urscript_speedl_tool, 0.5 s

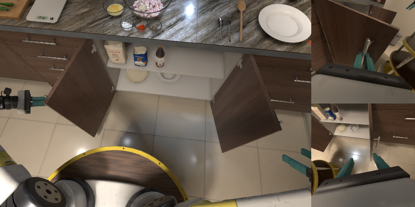R 520 687 82, -17 82 55, 96 0 28, 70. L -544 867 382, 87 43 23, 26 0 -97, 12. Camera 1586, 0 92 39, 100 0 0

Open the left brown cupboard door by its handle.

speedl(in_tool([0.000, 0.000, 0.000, 0.00, 0.00, 0.00]), a=5) # right
rq_move(92) # right
speedl(in_tool([0.000, -0.001, 0.000, -0.01, 0.01, 0.00]), a=5) # left
rq_move(154) # left
